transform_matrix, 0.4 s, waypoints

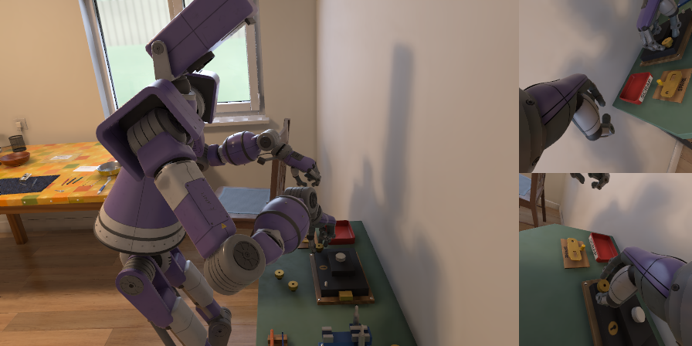R 405 -28 60, -1 0 -100, 68 74 0, 31, tips 15 24 124, 24 69 125, 6 70 125, -10 40 66. L 418 238 125, 34 4 -94, -77 59 -25, 9, tips 17 -30 106, 18 -64 107, 6 -44 74, -10 -40 66. Base. Camera 266 -961 686, -2 92 -38, 100 -1 -6
right matrix: -0.737 0.676 -0.006 0.405 0.676 0.737 -0.001 -0.028 0.003 -0.005 -1.000 0.060; gripper: 0.031; thumb: 0.015 0.024 0.124; index: 0.024 0.069 0.125; middle: 0.006 0.070 0.125; ring: -0.010 0.040 0.066
left matrix: -0.542 -0.770 0.337 0.418 -0.808 0.587 0.041 0.238 -0.230 -0.250 -0.941 0.125; gripper: 0.009; thumb: 0.017 -0.030 0.106; index: 0.018 -0.064 0.107; middle: 0.006 -0.044 0.074; ring: -0.010 -0.040 0.066
base: 0.000 0.000 0.000

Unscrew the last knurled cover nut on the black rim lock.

right matrix: 0.020 1.000 -0.006 0.405 1.000 -0.020 0.002 -0.026 0.002 -0.006 -1.000 0.060; gripper: 0.030; ring: -0.010 0.041 0.065
left matrix: -0.542 -0.770 0.337 0.418 -0.808 0.587 0.042 0.238 -0.230 -0.250 -0.941 0.125; thumb: 0.018 -0.029 0.106; index: 0.018 -0.064 0.108; ring: -0.010 -0.040 0.065
base: -0.001 0.000 0.000
